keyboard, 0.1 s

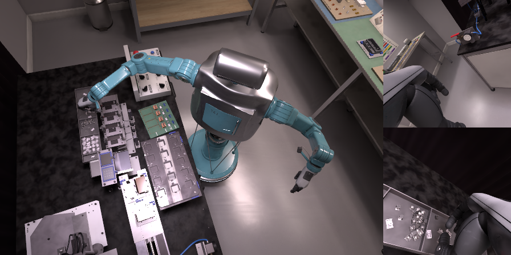R -499 1273 720, 1 100 1, -100 0 7, 3, tips 17 34 106, 18 61 108, 6 43 74. L 580 1210 304, 0 100 0, 44 0 90, 39, tips 15 -10 124, 15 -84 125, 6 -44 74. Base. Camera 1634, 5 89 44, 100 -6 0

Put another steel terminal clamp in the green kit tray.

R> a1 f4 e1
